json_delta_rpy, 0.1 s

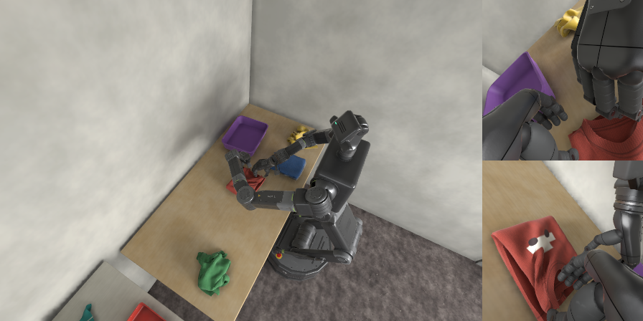R 375 -6 75, 0 1 -100, 93 37 0, 44, tips 15 18 124, 21 76 125, 4 76 125, -12 77 122, -27 79 109. L 501 -23 70, 0 -1 -100, 6 100 -1, 43, tips 15 -18 125, 21 -76 125, 4 -76 125, -12 -76 122, -28 -79 109. Base. Camera 44 808 1383, 30 -52 -80, -86 -50 0

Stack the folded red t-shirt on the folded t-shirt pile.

{"right": {"position": {"x": 0.0, "y": 3.2, "z": -0.7}, "rotation": {"roll": 0.1, "pitch": 0.0, "yaw": -3.5}, "grip": 0.46}, "left": {"position": {"x": -1.0, "y": 0.1, "z": -0.6}, "rotation": {"roll": 0.0, "pitch": 0.0, "yaw": -2.0}}}
